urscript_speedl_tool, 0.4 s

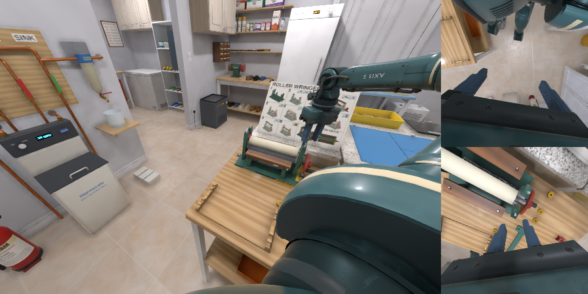R 339 288 480, 0 100 1, 98 -1 19, 34. L -241 92 15, 0 100 0, -78 0 -62, 110. Base. Head -39 34. Camera 510, 0 57 82, 100 0 0

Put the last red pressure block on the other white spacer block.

speedl(in_tool([-0.184, 0.148, 0.010, -0.01, -0.01, -0.64]), a=5) # right
rq_move(175) # right
speedl(in_tool([0.000, 0.000, 0.000, 0.00, 0.00, 0.00]), a=5) # left
rq_move(0) # left
set_base([0.000, 0.000, 0.000])
set_head([0.00, 0.00])
